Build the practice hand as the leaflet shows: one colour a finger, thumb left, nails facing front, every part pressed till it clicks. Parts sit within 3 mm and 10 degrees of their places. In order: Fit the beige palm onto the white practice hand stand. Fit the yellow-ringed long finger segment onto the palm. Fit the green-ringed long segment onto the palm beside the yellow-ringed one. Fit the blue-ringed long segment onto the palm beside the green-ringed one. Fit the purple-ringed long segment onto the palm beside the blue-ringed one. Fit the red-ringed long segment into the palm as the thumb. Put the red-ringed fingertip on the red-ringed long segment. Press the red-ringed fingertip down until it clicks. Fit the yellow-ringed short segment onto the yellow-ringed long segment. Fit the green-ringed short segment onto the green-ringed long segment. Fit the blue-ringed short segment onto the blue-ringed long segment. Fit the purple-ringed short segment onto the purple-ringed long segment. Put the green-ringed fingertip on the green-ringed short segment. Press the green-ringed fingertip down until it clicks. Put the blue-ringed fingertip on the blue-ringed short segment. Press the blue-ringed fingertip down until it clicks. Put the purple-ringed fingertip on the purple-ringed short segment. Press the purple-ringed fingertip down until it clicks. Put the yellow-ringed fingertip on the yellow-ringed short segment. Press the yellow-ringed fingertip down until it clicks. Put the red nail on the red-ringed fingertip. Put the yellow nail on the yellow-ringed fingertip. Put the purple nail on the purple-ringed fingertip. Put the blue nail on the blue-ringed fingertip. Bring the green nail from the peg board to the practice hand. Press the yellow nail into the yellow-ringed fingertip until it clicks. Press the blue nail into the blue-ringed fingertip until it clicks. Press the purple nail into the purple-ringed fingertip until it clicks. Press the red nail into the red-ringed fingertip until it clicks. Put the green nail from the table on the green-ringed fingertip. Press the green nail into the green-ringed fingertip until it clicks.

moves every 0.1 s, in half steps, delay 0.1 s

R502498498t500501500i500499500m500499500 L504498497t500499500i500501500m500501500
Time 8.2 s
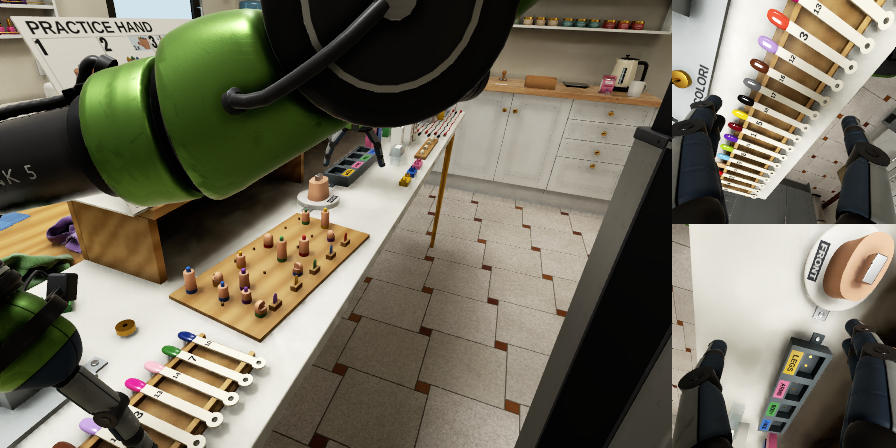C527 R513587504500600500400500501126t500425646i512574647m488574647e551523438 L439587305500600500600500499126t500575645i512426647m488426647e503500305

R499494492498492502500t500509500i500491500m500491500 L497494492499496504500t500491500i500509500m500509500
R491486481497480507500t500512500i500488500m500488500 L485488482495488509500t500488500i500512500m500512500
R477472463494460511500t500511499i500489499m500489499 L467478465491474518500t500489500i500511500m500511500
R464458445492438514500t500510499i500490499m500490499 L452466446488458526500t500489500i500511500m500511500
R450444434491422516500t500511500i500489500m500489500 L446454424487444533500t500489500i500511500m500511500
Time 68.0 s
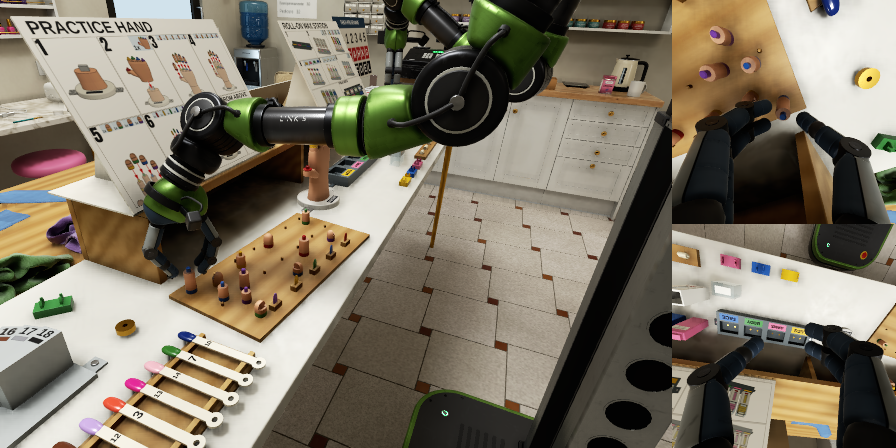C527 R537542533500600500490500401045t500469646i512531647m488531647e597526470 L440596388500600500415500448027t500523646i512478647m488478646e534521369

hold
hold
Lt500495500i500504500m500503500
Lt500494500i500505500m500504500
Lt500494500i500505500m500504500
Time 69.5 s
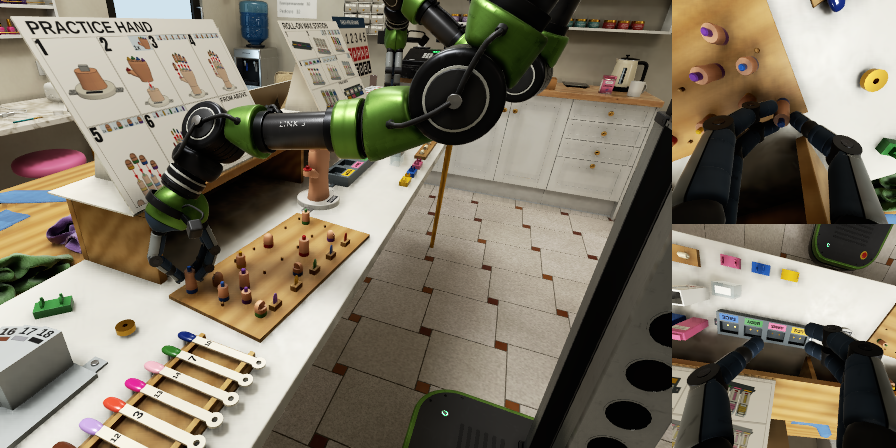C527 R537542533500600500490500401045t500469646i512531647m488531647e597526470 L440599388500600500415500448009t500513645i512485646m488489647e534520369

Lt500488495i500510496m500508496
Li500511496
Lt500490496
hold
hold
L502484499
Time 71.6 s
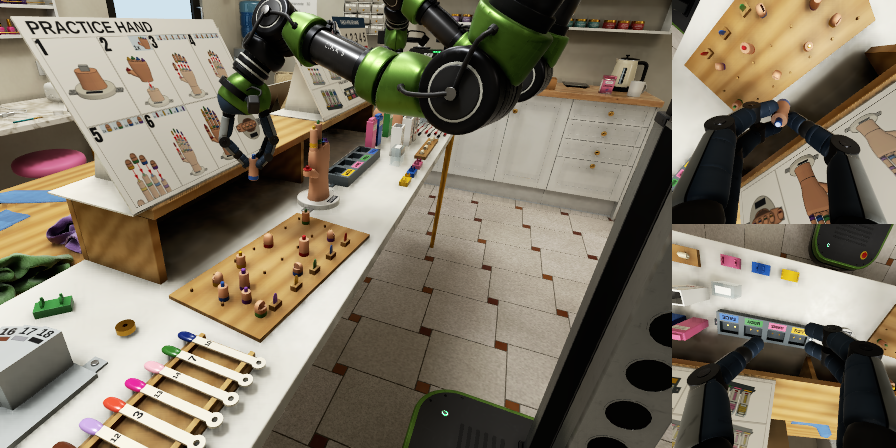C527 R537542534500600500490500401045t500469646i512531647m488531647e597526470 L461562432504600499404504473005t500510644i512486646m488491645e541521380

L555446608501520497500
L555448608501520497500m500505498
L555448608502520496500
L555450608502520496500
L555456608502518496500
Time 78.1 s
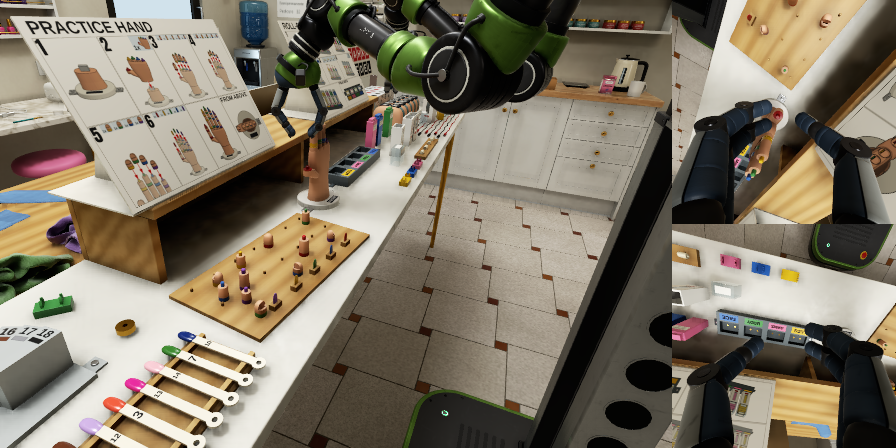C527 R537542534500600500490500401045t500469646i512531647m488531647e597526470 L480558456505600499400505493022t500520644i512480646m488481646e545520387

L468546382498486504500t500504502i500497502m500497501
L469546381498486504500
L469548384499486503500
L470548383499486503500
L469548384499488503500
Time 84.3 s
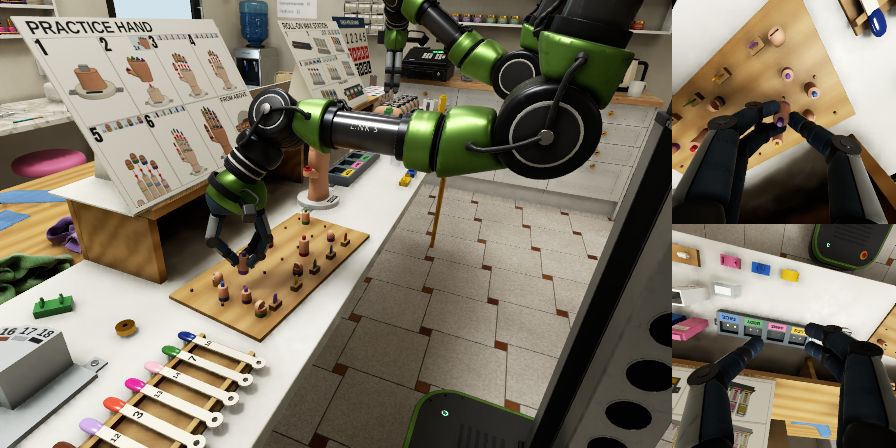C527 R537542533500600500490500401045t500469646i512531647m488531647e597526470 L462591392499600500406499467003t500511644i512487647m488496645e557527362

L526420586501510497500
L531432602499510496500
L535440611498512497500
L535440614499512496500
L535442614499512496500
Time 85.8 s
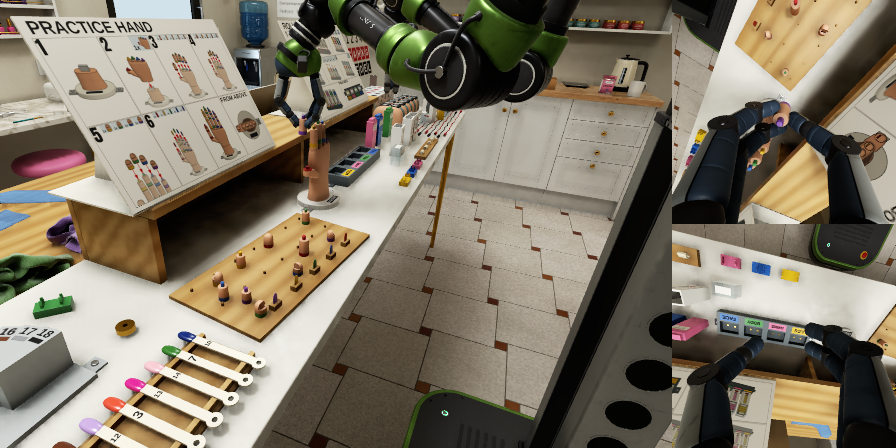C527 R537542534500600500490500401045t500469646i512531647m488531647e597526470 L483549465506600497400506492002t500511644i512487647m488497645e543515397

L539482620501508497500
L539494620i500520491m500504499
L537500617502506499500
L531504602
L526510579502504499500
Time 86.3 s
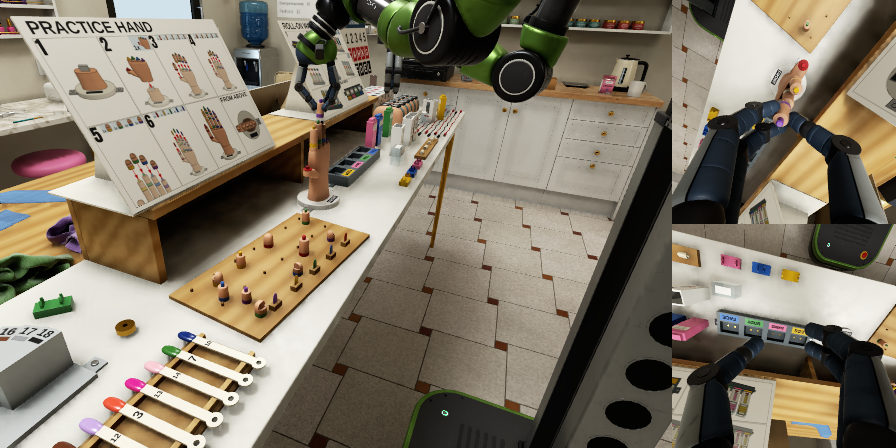C527 R537542534500600500490500401045t500469646i512531647m488531647e597526470 L491548489507600496400507497002t500511644i512487647m488497645e541505413

L517526547
L508538519
L503548501
L502550496
L502544496
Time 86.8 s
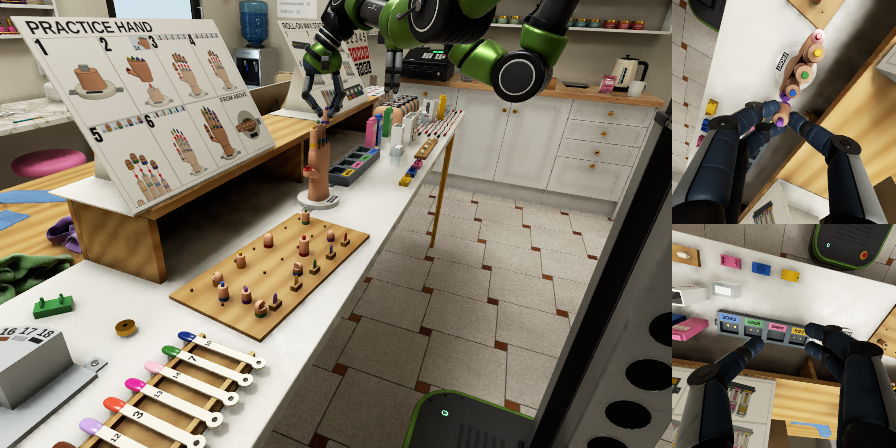C527 R537542534500600500490500401045t500469646i512531647m488531647e597526470 L493556498508600497400508498002t500511644i512487647m488497645e541498421

L501532497
L501518497
hold
hold
hold
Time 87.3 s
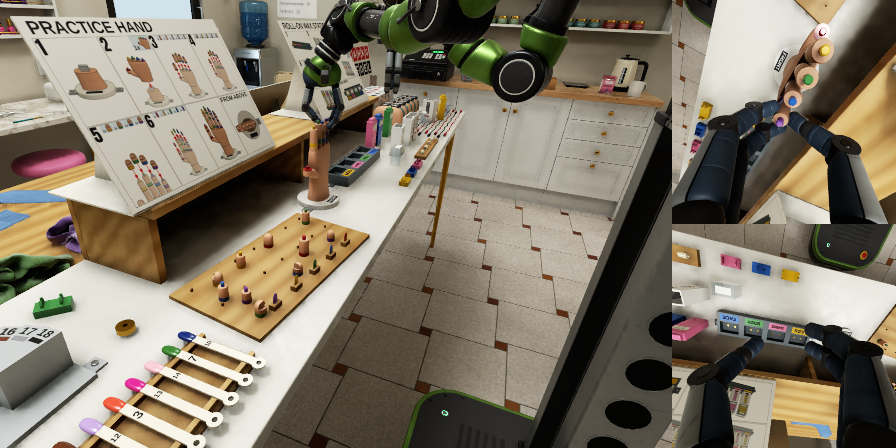C527 R537542534500600500490500401045t500469646i512531647m488531647e597526470 L493561498508600497400508498002t500511644i512487647m488497645e541497421

hold
hold
Lt500486494i500521490
hold
hold
L501498494
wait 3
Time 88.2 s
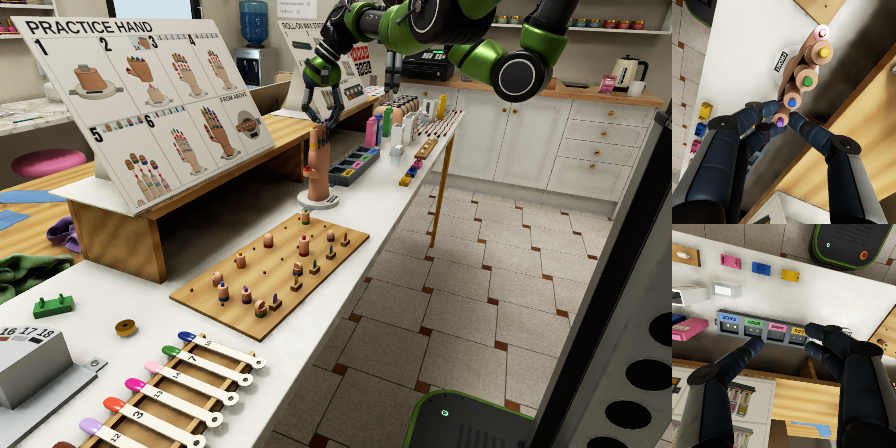C527 R537542534500600500490500401045t500469646i512531647m488531647e597526470 L493561498508600497400508498002t500511644i512487647m488497645e541498420

hold
L501500497502500499500
L501502497502500496500
L501502494
L501502494501500497500
L501504494
L501508497
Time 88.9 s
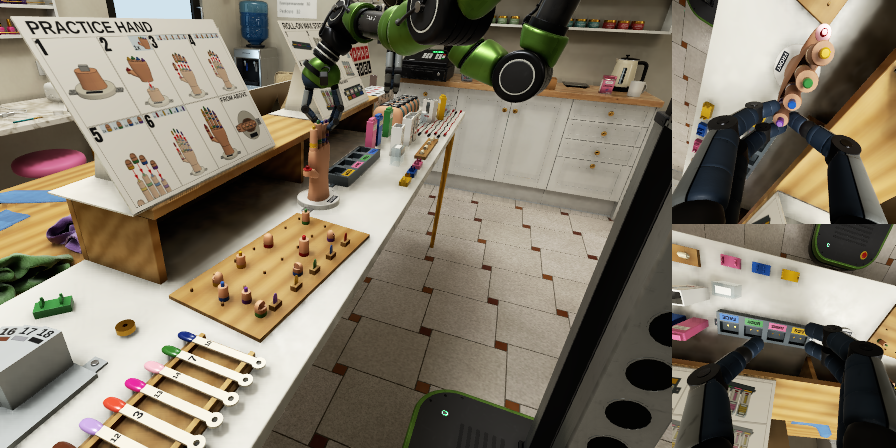C527 R537542534500600500490500401045t500469646i512531647m488531647e597526470 L493562498510600498400510498002t500511644i512487647m488497645e541498420

L501510497
L501512497
L501512494
L501510494i500522489m500503499
L500508493
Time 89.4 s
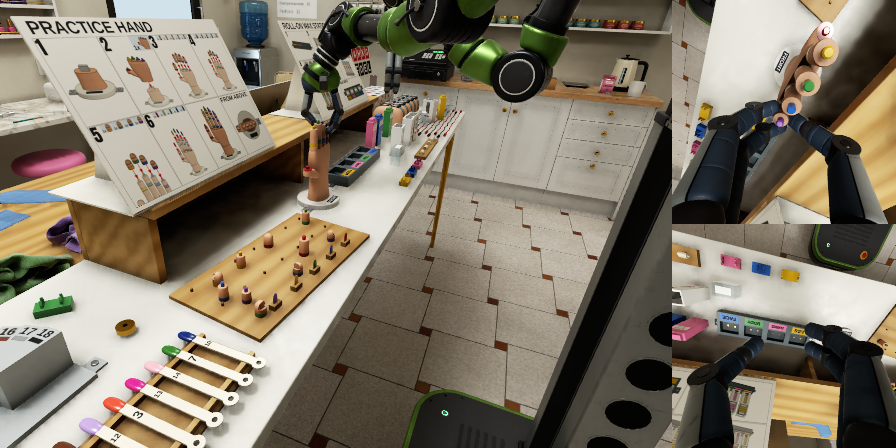C527 R537542534500600500490500401045t500469646i512531647m488531647e597526470 L493564498510599498400510498002t500511644i512487647m488497645e540497420

L502512492
L502514492
L502518492
hold
Li500520490
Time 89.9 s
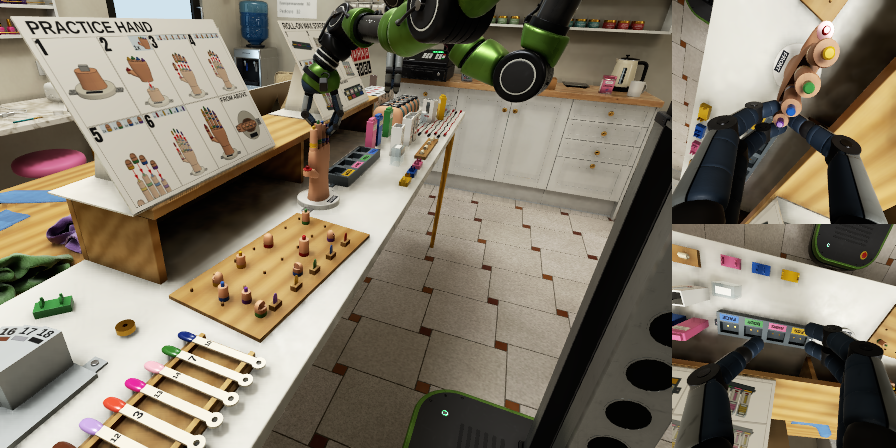C527 R537542534500600500490500401045t500469646i512531647m488531647e597526470 L493565498510600498400510498002t500511644i512487646m488497645e540497420

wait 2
L502506492
L503500493t500490496i500517493m500502499
L502496496t500497499i500506498m500501500
L502494496t500501500i500499500m500499500
Lt500502500i500498500m500498500
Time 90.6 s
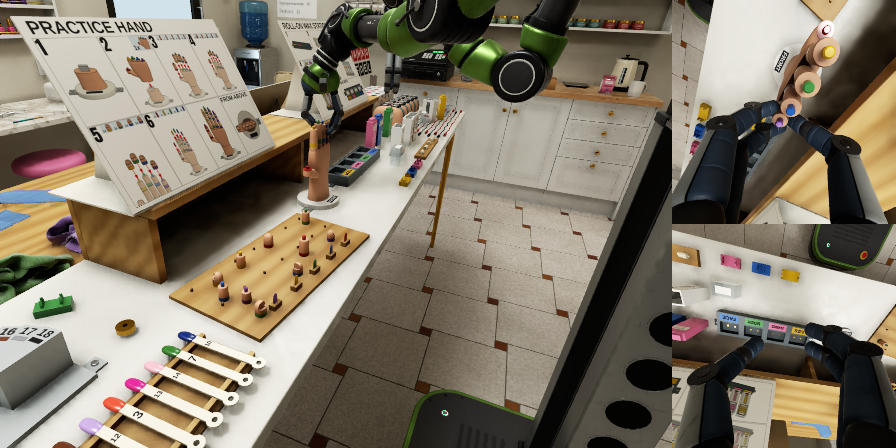C527 R537542534500600500490500401045t500469646i512531647m488531647e597526470 L493565498510599498401510498003t500511644i512486647m488496646e540497420

L504492495t500503500i500498500m500497500
L504478495t500504500i500497500m500495500
L502460496t500509501i500493500m500484501
L501442494t500507501i500495499m500482500
L501434490i500498500m500485500
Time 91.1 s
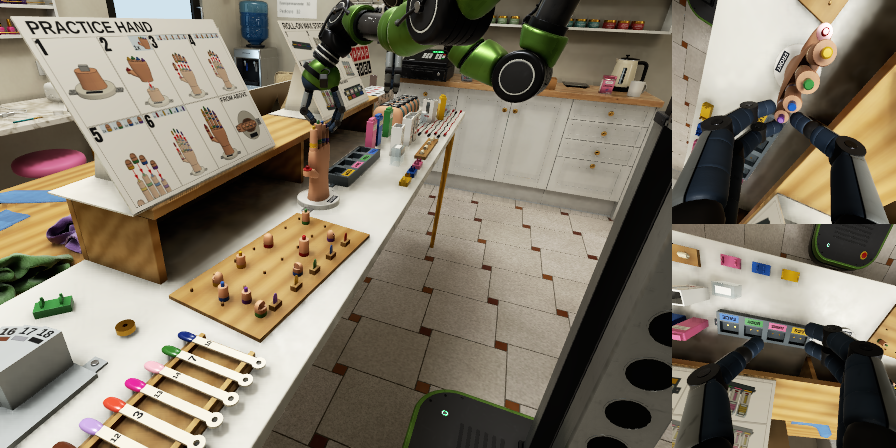C527 R537542534500600500490500401045t500469646i512531647m488531647e597526470 L493561498510599498400510498019t500519645i512480647m488486646e541498420

L498446465502502499500m500495501
L495466434500504500500m500501501
L491488400500506500500
L489500378501508502500t500501501
L488512366501508502500
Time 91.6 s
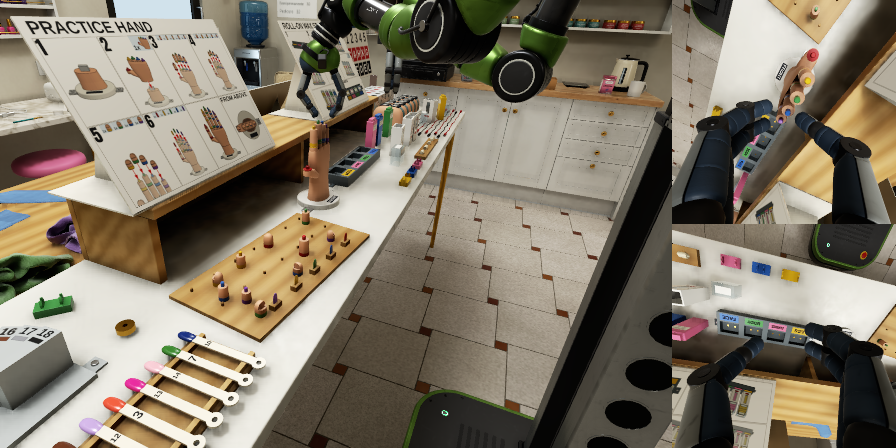C527 R537542534500600500490500401045t500469646i512531647m488531647e597526470 L492552489510600498400510500025t500521645i512479647m488478647e542506412

L490520365501510502500t500502500i500498500m500499500
L490534370499512503500
L491548374501516504500
L491562381501520504500
L491570386502520506500
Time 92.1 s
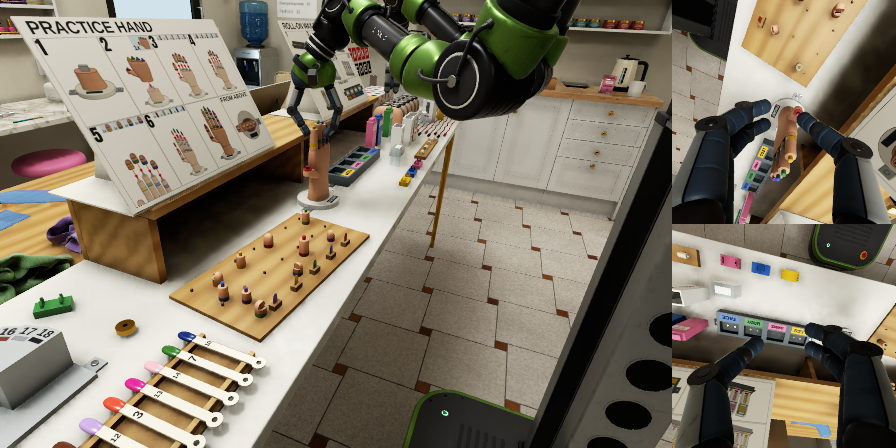C527 R537542534500600500490500401045t500469646i512531647m488531647e597526470 L489559458507600499401507510029t500523645i512477647m488478647e550522384

L491574388502520506500
L492576387502520506500
L491576388502522506500
L492576390502522506500
L492574402502520506500
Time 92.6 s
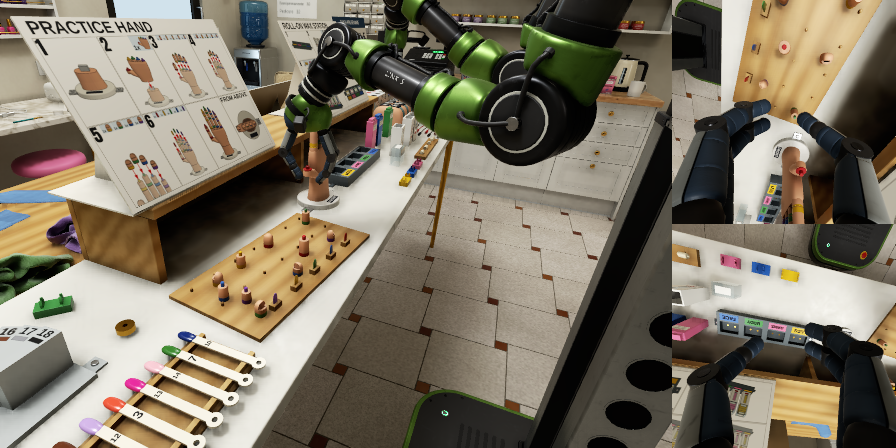C527 R537542534500600500490500401045t500469646i512531647m488531647e597526470 L487576433503600499404503526029t500523645i512477647m488478647e562527364

L496570418501516504500
L496560447
L498548472
L499528491
hold
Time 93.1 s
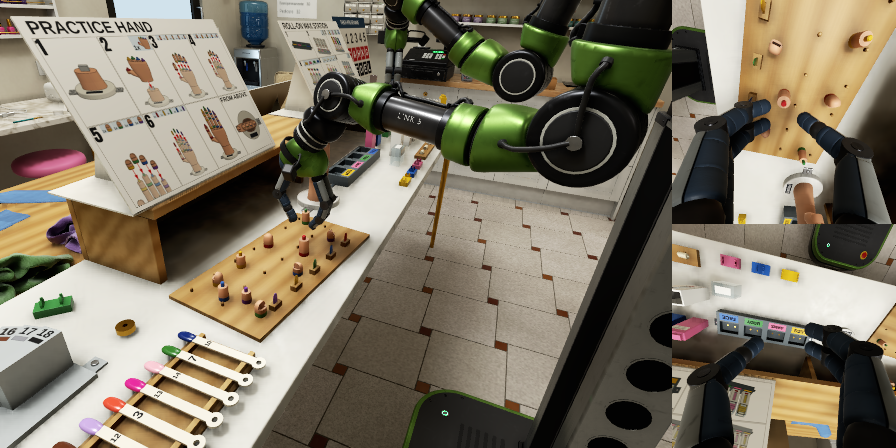C527 R537542533500600500490500401045t500469646i512531647m488531647e597526470 L485589420501600499406501535029t500523645i512477647m488478647e567528358

L502502499
hold
hold
hold
hold
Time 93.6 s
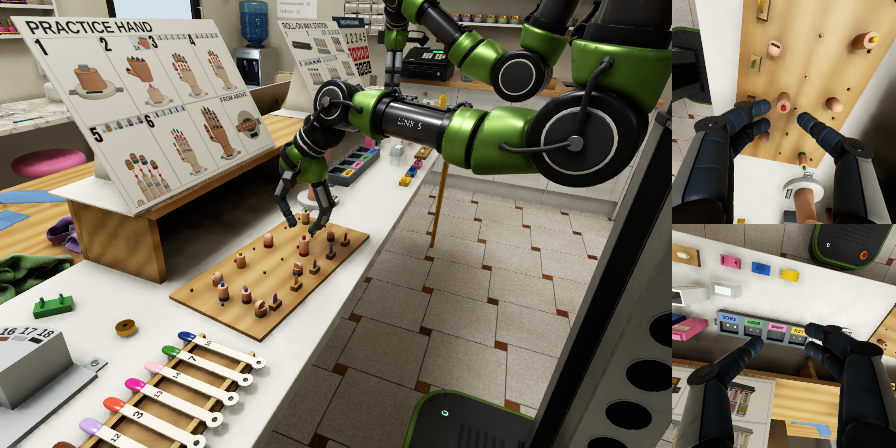C527 R537542534500600500490500401045t500469646i512531647m488531647e597526470 L485590420500600499406501535029t500523645i512477647m488478647e567528358

hold
hold
hold
L501500502
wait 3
L502510499501502502500
L502524499
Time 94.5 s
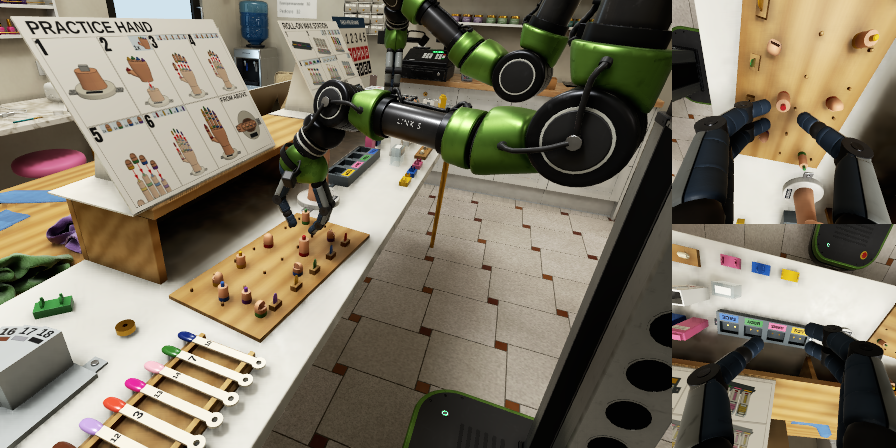C527 R537542534500600500490500401045t500469646i512531647m488531647e597526470 L485590420501600499406501535029t500523645i512477647m488478647e567528358

L502536499
L500540500503500501500
L500536500
L502530499
L502516499
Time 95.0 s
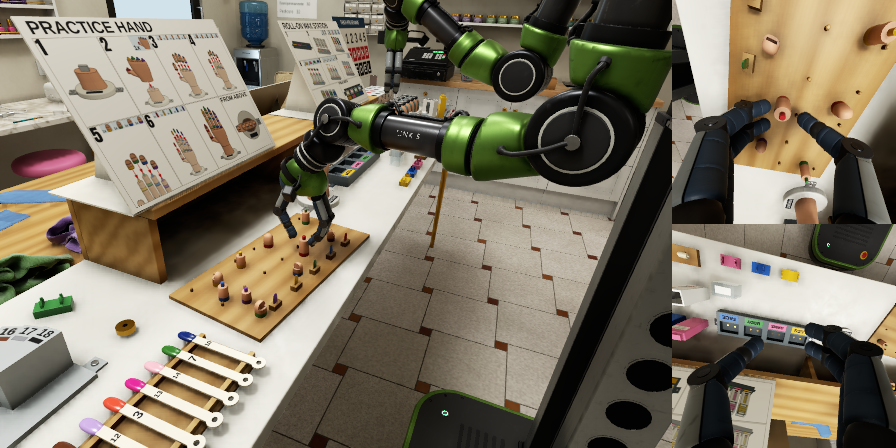C527 R537542534500600500490500401045t500469646i512531647m488531647e597526470 L485598420500600500406500535029t500523645i512477647m488478647e567528359

L502508499
hold
Lt500496500i500505500m500505500
hold
Lt500496500i500506500m500506500
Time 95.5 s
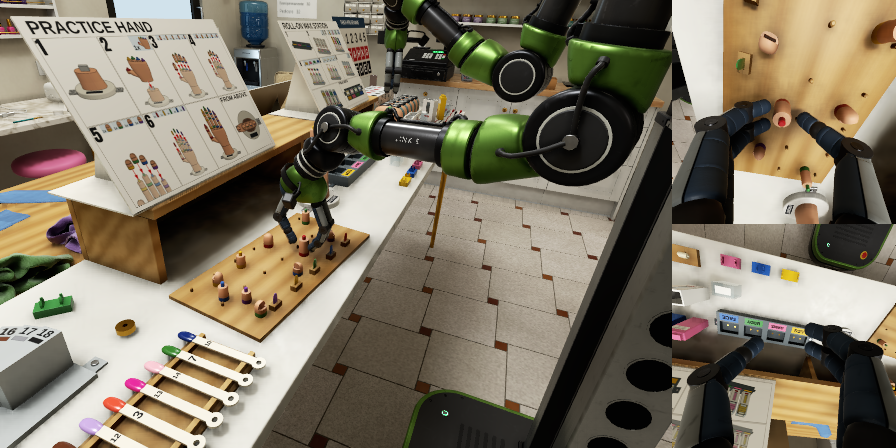C527 R537542534500600500490500401045t500469646i512531647m488531647e597526470 L485600420500600501406500535025t500522645i512479647m488480647e567528359

Lt500496501i500506500m500506500
Lt500496501i500506500m500506500
Lt500495500i500506500m500506500
Li500506500m500506500
Lt500499499i500501499m500506499
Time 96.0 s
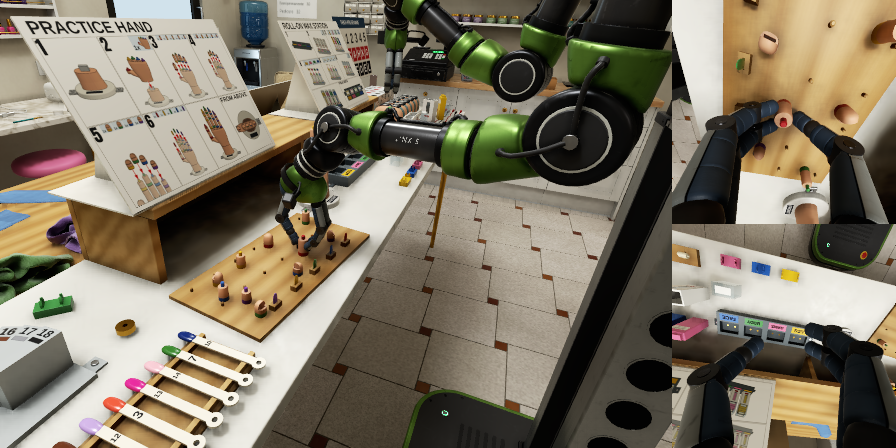C527 R537542534500600500490500401045t500469646i512531647m488531647e597526470 L485600420500600501406500535012t500516646i512486648m488488647e567528359

Lt500495498i500505498m500503499
Lt500487495i500509496m500507497
Lt500484494i500512496m500509496
Lt500486494i500512495
hold
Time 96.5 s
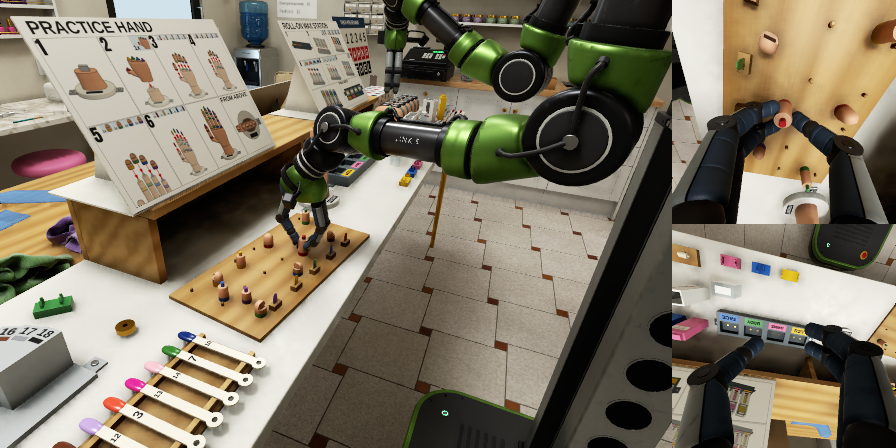C527 R537542534500600500490500401045t500469646i512531647m488531647e597526470 L485600420500600501406500535009t500514645i512487647m488490647e567528359

Lm500509496
Lt500488495i500513495
hold
hold
R489510491500490500500 L502486499
R472522480500480500500 L502472499
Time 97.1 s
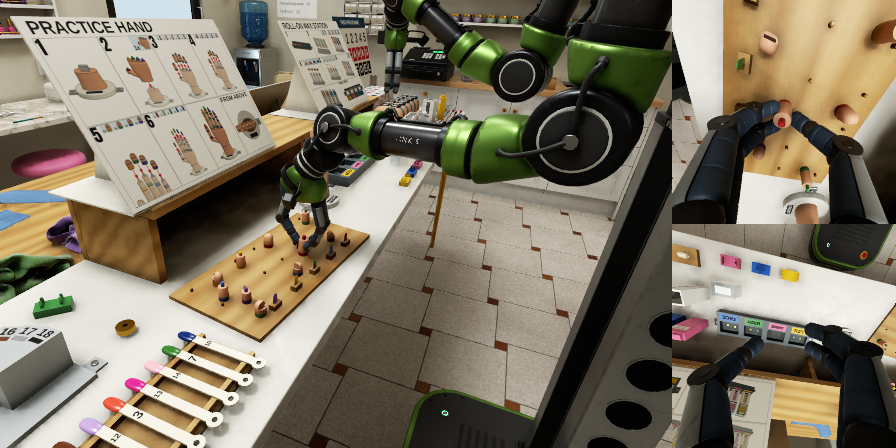C527 R537542534500600500490500401045t500469646i512531647m488531647e597526470 L485600420500600500406500535009t500514645i512487647m488490647e567528359

R449540467500462500500 L502448499
R431554454500448500500 L501432504500502500500
R416566445501438502500 L501422531499504498500
R411572442499434503500 L499424560499508498500
R408574441499430503500 L498434590498512497500t500487495m500510495
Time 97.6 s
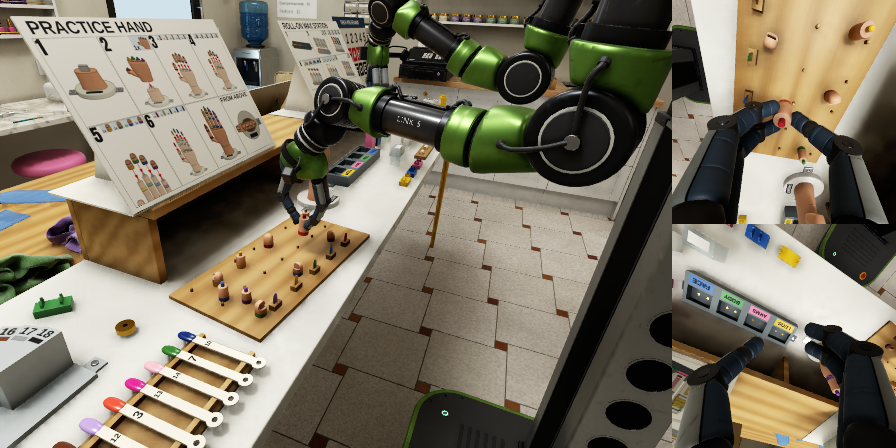C527 R521555524501600500528500404045t500469646i512531647m488531647e597526467 L485586425500600500407500537009t500514645i512487647m488490647e565528360

R406576442499430503500 L497446608498514497500t500488495
R409576438499430503500 L498452616498514497500
R414574435499434503500 L499454618498514497500
R427568431499440503500 L499454618498514497500
R442564428499448503500 L500454615498514497500
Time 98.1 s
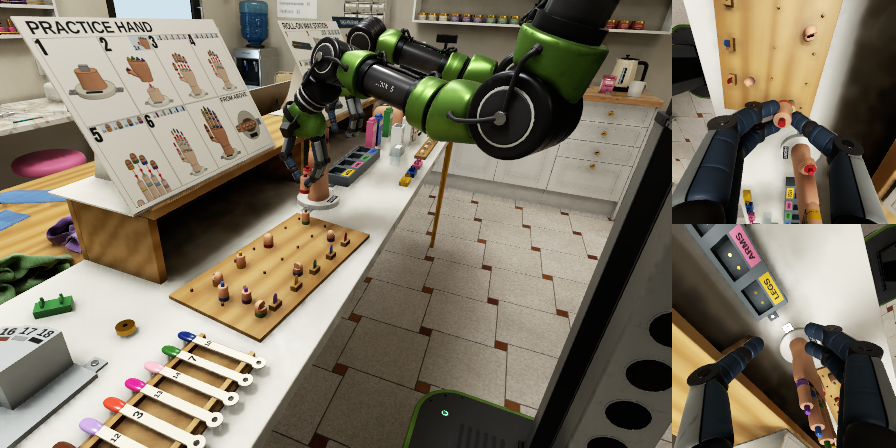C527 R502571510501600500572499430045t500469646i512531647m488531647e594525466 L484575450502600498412503547009t500514645i512487647m488490646e553525376

R460556433499458503500 L500460608499514496500
R474548443499468503500 L499468597501512497500t500487495
R487540463499480503500 L499482575501510497500t500488496
R495534482 L501492552
R500524493 L500498533m500509496
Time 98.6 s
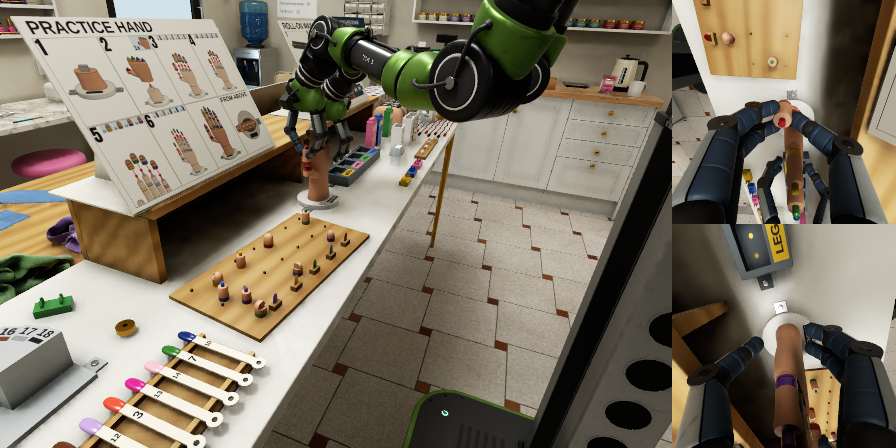C527 R495582500500600500586500448045t500469646i512531647m488531647e593525464 L484569470505600496416506554009t500515645i512487647m488490646e545518391

R501516497 L501500523t500488495
R502510496500500500500 L501504516
R503508498 L501510509
R503510498
R503512498 L500504500
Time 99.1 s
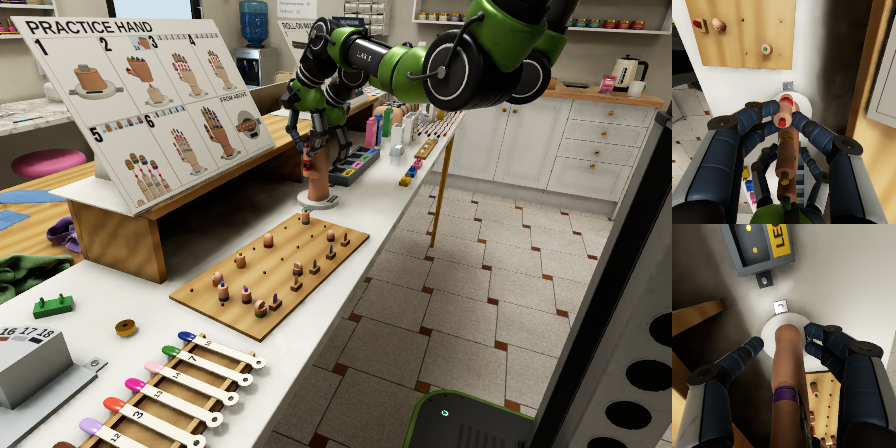C527 R495584500499600500586500449045t500469646i512531647m488531647e593525464 L484571474505600496416506554009t500514645i512487647m488490646e544517394

L500500500
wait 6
L500500500
L501502502499502503500
L501504502498502504500
L501504502496500505500
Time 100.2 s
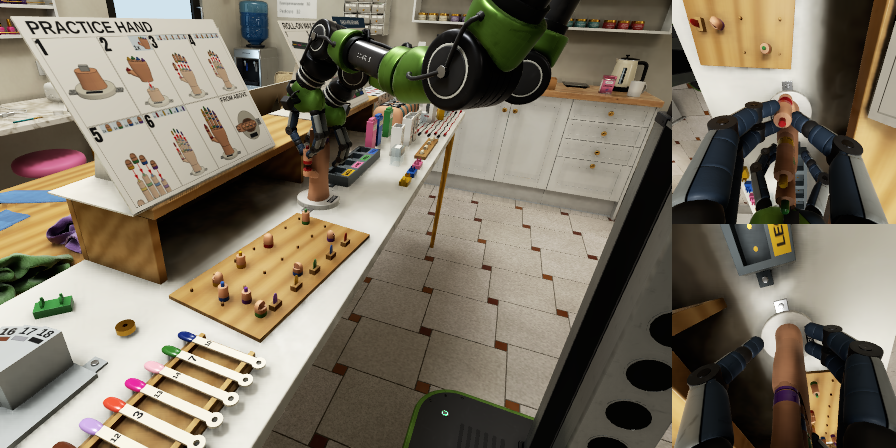C527 R495584500499600500586501449045t500469646i512531647m488531647e593525464 L484571474504600497416505555009t500514645i512487647m488490646e544517394

L501506502
L501508502
L502510499
L502512499
L502512499
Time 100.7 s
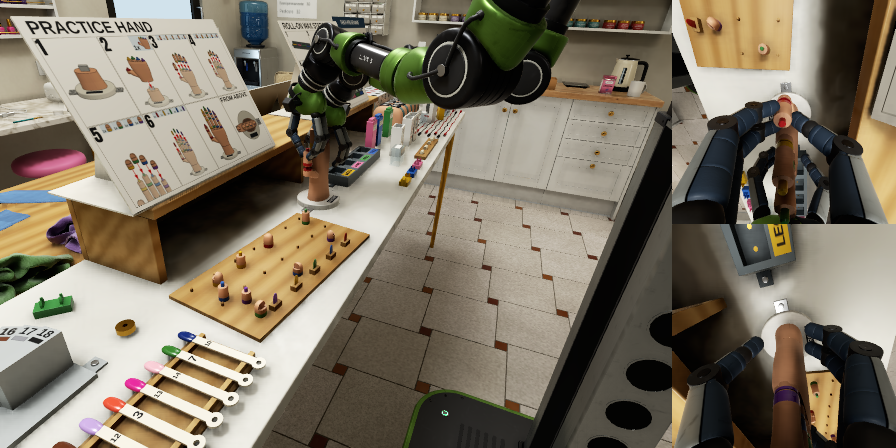C527 R495584500499600500586501449045t500469646i512531647m488531647e593525464 L484573475502600495416504554009t500514645i512487647m488490646e544516395

L500512500
L500510500
L502510499t500487495i500514494m500510496
L502514499t500486494i500516493m500511495
L503518501t500484494i500517493m500513495
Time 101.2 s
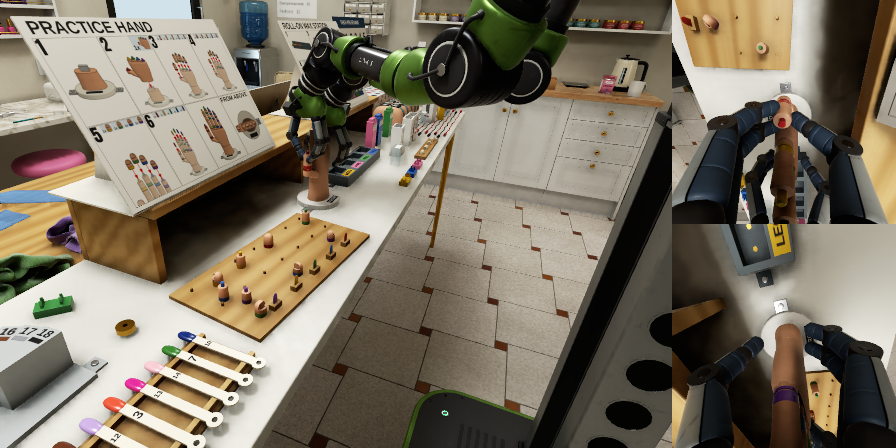C527 R495584500499600499586501449045t500469646i512531647m488531647e593525464 L484575475502600495416504554008t500514645i512487647m488490646e544516395

Lt500484493i500517493
R504512499 L503516498m500513495
hold
hold
L503508498
L502502496t500488495i500514495m500510496
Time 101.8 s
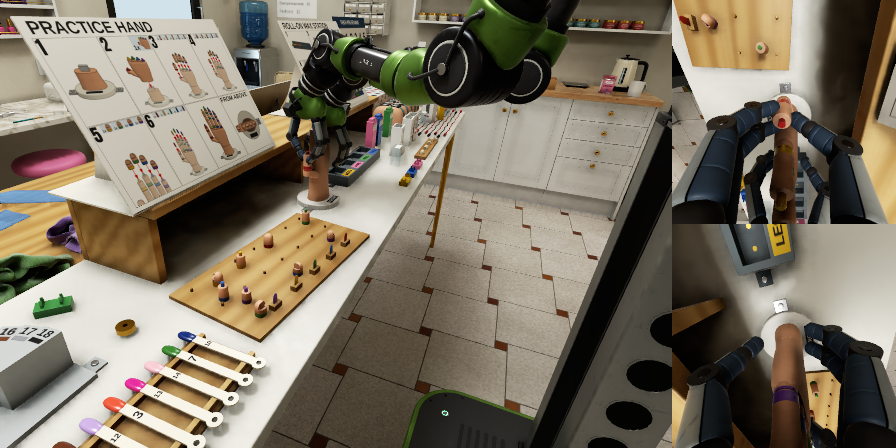C527 R495584500499600499586501449045t500469646i512531647m488531647e593525465 L484575475502600495416504554008t500513645i512487647m488491646e544516395

L501498497t500496499i500505499m500503499
L501496497t500501500i500499500m500499500
Lt500502500i500498500m500498500
L502494499t500503500i500497500m500497500
L502480499t500503500i500496500m500496500
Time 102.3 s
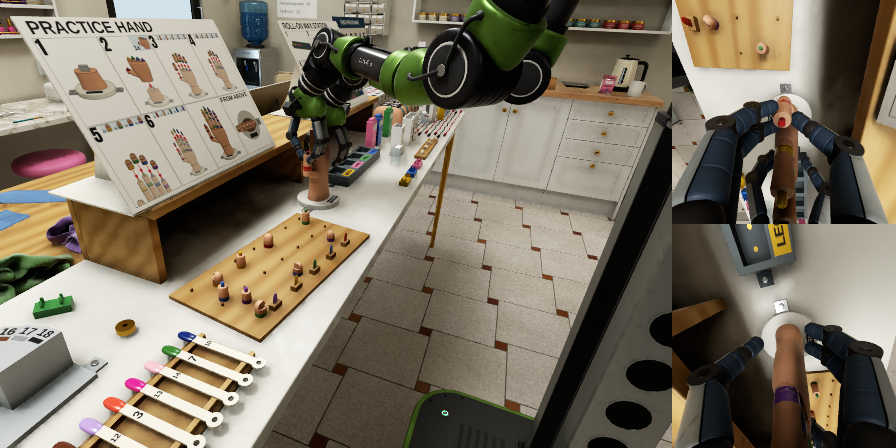C527 R495584500499600500586501449045t500469646i512531647m488531647e593526464 L484575475502600495416504554012t500516645i512485647m488489646e544516395

L499466496t500508500i500492499m500488500
L495462482501490502500t500506500i500494499m500490500
L488472464501476502500t500502500i500498499m500495500
L479498439499448503500m500499500
L471522421499422503500t500499500
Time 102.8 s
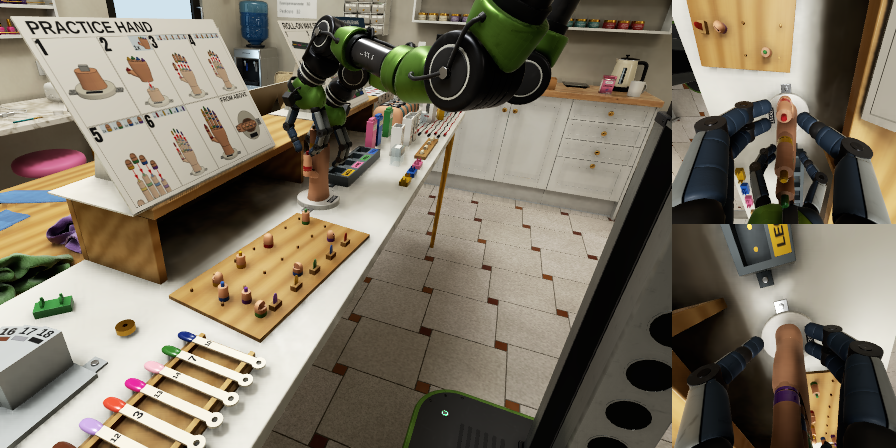C527 R495584500499600500586501449045t500469646i512531647m488531647e593525464 L483569472501600496413503550028t500523645i512478646m488478646e545517393

L469538410501402504500
L470542412501396504500t500501500
L470542412501394504500
L470542415501394504500
L470542415499394506500
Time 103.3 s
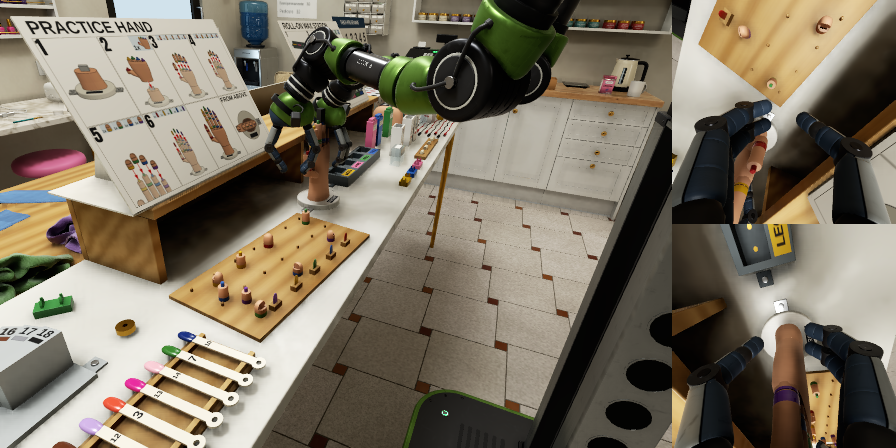C527 R495584500499600500586501449045t500469646i512531647m488531647e593525464 L476577452502600498403501475027t500523645i512479646m488479646e544519389

L471542416499394503500
L471542416499394503500
L471542416501396502500
L472544422501404502500
L477544433501416502500
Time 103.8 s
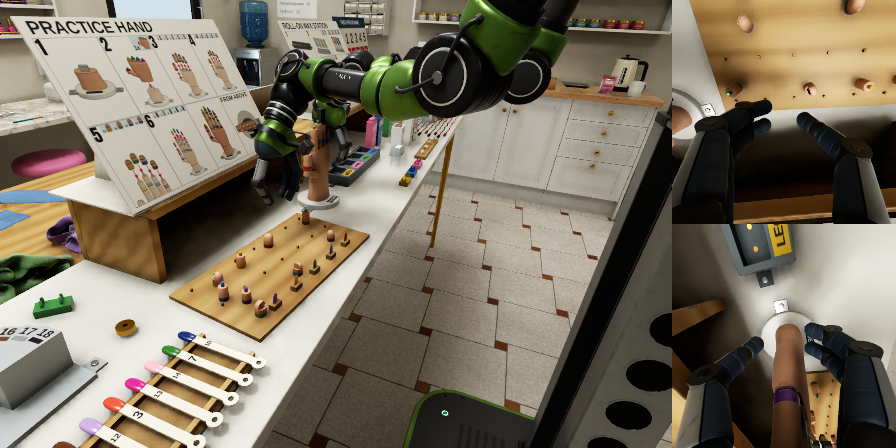C527 R495584500499600500586501449045t500469646i512531647m488531647e593525464 L470585435501600500444500417027t500523645i512479646m488479646e539517388

L486544457500444500500
L493538478498472501500
L499526491
hold
hold
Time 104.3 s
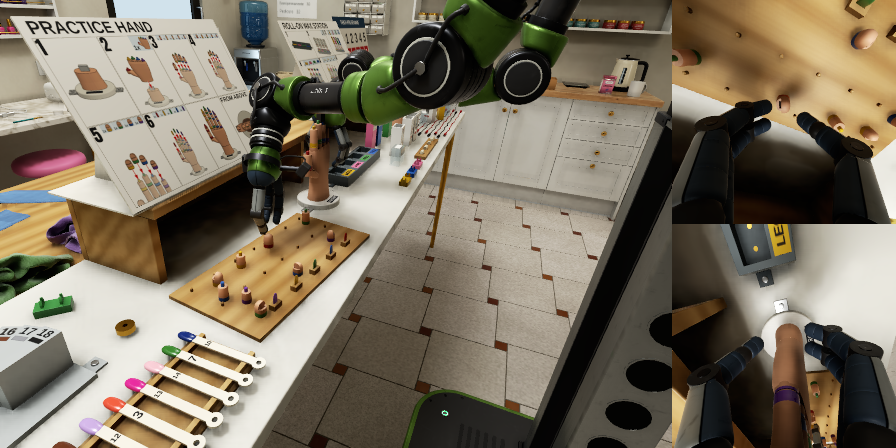C527 R495584500499600500586501449045t500469646i512531647m488531647e593525464 L467595426500600500481500402027t500523645i512479646m488479646e533515389

hold
hold
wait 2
L500512500502500499500
L500526500
L500538500
